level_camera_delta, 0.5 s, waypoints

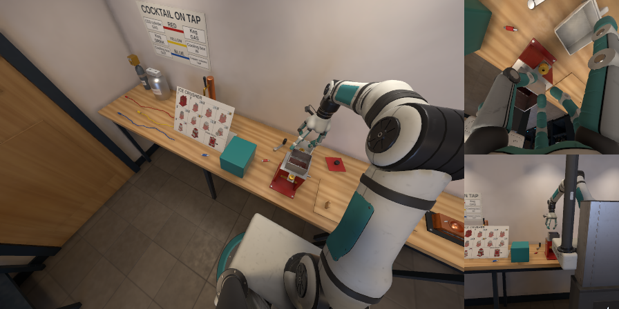R 366 589 469, -7 99 -14, 75 -4 -66, 33, tips 0 -25 147, 107 -35 134, 14 20 146, -14 20 146, -106 -35 135. Base. Camera 840, 0 83 55, 100 0 0

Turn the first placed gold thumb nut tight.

R500504498506431509502t500499500i506498495m501501500r499501500l493498494 B500500500
